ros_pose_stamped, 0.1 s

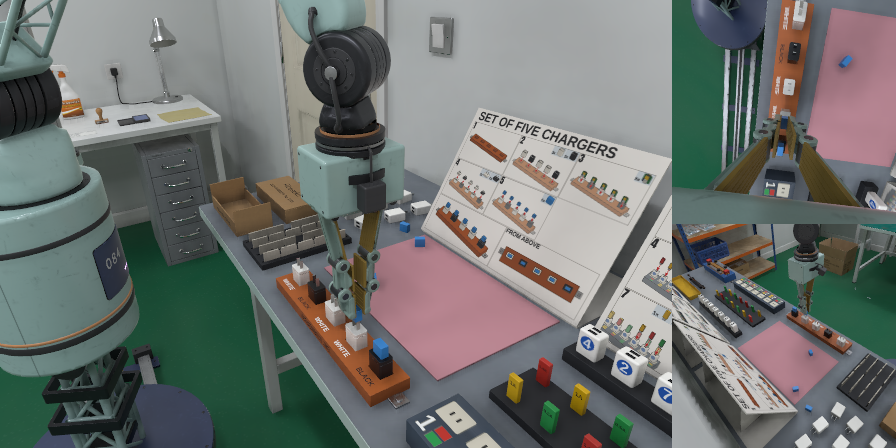R 615 -295 103, -1 0 -100, 91 42 -1, 12. Base. Camera 573 -895 536, 3 89 -45, 100 -6 -5
pose: {position: {x: 0.6146, y: -0.2950, z: 0.1031}, orientation: {x: -0.538, y: -0.843, z: 0.003, w: 0.005}}
gripper: {position: 0.0117}
base: {forward: 0.0000, left: 0.0000, turn_left: 0.000}

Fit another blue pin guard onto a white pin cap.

pose: {position: {x: 0.6146, y: -0.2950, z: 0.0971}, orientation: {x: -0.538, y: -0.843, z: 0.003, w: 0.004}}
gripper: {position: 0.0004}
